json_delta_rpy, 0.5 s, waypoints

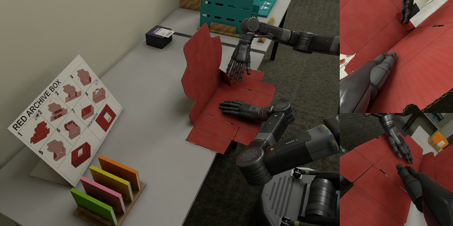R 512 -196 817, 1 -1 -100, -6 100 -1, 27, tips 56 104 74, 27 143 97, 4 149 107, -17 145 97, -39 123 85. L 439 36 731, 38 -5 -92, -91 12 -39, 29, tips 55 -104 74, 27 -143 97, 4 -153 102, -18 -145 98, -40 -123 85. Base. Camera 275 964 1647, 35 -63 -69, -89 -46 -3

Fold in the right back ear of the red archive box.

{"right": {"position": {"x": -23.0, "y": -27.3, "z": 1.9}, "rotation": {"roll": 1.4, "pitch": 0.2, "yaw": -0.2}, "grip": 0.27, "thumb": {"thumb_x": -0.1, "thumb_y": 0.3, "thumb_z": 0.1}, "index": {"index_x": -0.1, "index_y": 0.0, "index_z": 0.1}, "middle": {"middle_x": 0.0, "middle_y": 2.2, "middle_z": -3.8}, "ring": {"ring_x": -0.4, "ring_y": 0.1, "ring_z": -0.1}}, "left": {"position": {"x": -1.8, "y": 0.9, "z": -1.6}, "rotation": {"roll": 0.3, "pitch": 2.8, "yaw": 0.0}, "grip": 0.15, "thumb": {"thumb_x": 0.5, "thumb_y": 0.1, "thumb_z": 0.1}, "index": {"index_x": 0.1, "index_y": 1.9, "index_z": 3.0}, "middle": {"middle_x": -0.2, "middle_y": 10.9, "middle_z": 10.9}, "ring": {"ring_x": 0.0, "ring_y": 0.5, "ring_z": -1.8}, "little": {"little_x": 0.1, "little_y": 0.1, "little_z": 0.1}}, "base": {"forward": -0.1, "left": 0.0, "turn_left": 0.0}}
